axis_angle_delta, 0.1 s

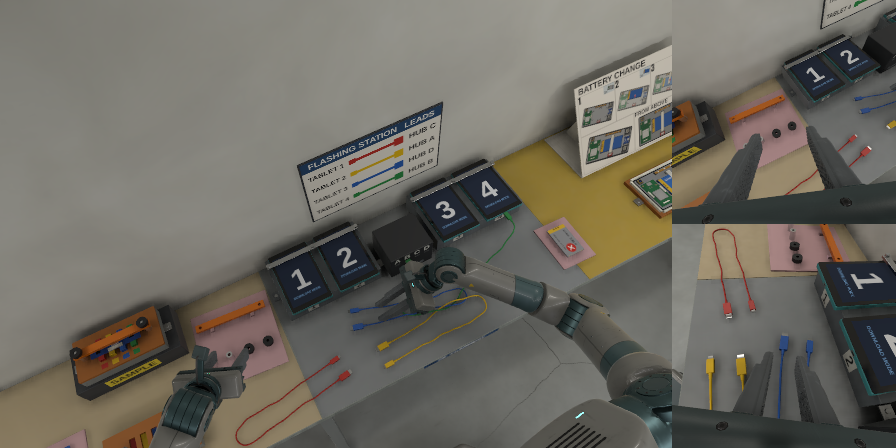R 598 4 888, 18 64 -75, 96 -28 0, 30. L 578 393 1113, 58 -25 -78, -39 -92 0, 60. Base. Camera 110 217 2179, 52 -14 -84, -43 -90 -11

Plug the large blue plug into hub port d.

right position: 0.1 0.3 -0.1
left position: 0.0 0.0 0.0
base: 0.0 0.0 0.0
